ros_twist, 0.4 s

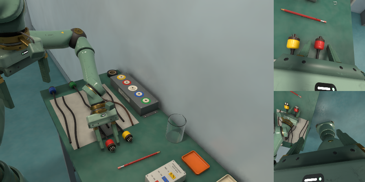R 405 73 1199, 0 0 -100, 0 -100 0, 110. L 519 251 871, 53 -42 -74, -62 -78 0, 52. Camera 822 -233 1525, -31 75 -58, 92 40 3

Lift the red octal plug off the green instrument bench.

right_twist: {linear: {x: 0.000, y: 0.000, z: 0.000}, angular: {x: 0.00, y: 0.00, z: 0.00}}
right_gripper: {position: 0.110}
left_twist: {linear: {x: 0.000, y: -0.001, z: 0.001}, angular: {x: 0.00, y: 0.00, z: 0.00}}
left_gripper: {position: 0.000}
